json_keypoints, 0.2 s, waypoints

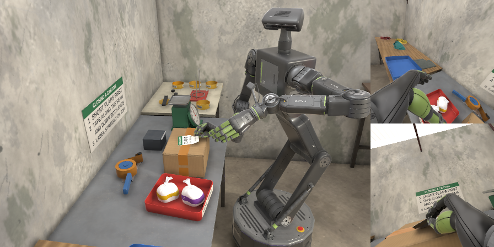R 483 -26 161, 95 24 -20, 31 -67 67, 0, tips 15 44 123, 23 51 125, 5 57 125, -10 43 56, -22 41 51. L 500 304 364, 53 -59 -61, -78 -62 -8, 96, tips 15 13 123, 22 -106 124, 4 -106 125, -13 -107 122, -28 -105 102. Base. Camera 955 1336 959, -25 -86 -45, -95 31 -5
{"right": {"points": [369.3, -54.4, 185.5, 480.2, -19.5, 154.3, 486.4, -32.9, 167.7], "thumb": [14.6, 43.9, 122.7], "index": [23.5, 51.3, 125.1], "middle": [5.1, 57.5, 124.5], "ring": [-10.2, 43.1, 55.7], "little": [-21.7, 41.4, 50.7]}, "left": {"points": [436.3, 374.6, 436.6, 455.0, 267.9, 358.9, 545.6, 339.7, 368.7], "thumb": [15.0, 12.6, 122.9], "index": [21.6, -105.9, 124.0], "middle": [3.6, -106.4, 125.3], "ring": [-12.6, -107.0, 121.9], "little": [-28.3, -104.7, 102.0]}, "base": [0.0, 0.0, 0.000]}

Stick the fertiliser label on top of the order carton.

{"right": {"points": [369.6, -48.1, 185.6, 481.6, -16.7, 154.2, 487.4, -30.2, 167.7], "thumb": [16.2, 48.8, 121.4], "index": [22.3, 46.3, 123.2], "middle": [5.1, 56.0, 124.0], "ring": [-10.3, 43.3, 55.4], "little": [-21.3, 41.4, 50.7]}, "left": {"points": [435.7, 373.8, 435.7, 455.8, 267.1, 358.4, 545.8, 339.6, 368.9], "thumb": [15.2, 13.0, 122.4], "index": [21.5, -105.9, 124.0], "middle": [3.6, -105.9, 125.9], "ring": [-12.9, -106.4, 121.4], "little": [-28.2, -104.7, 102.1]}, "base": [0.1, -0.2, 0.001]}
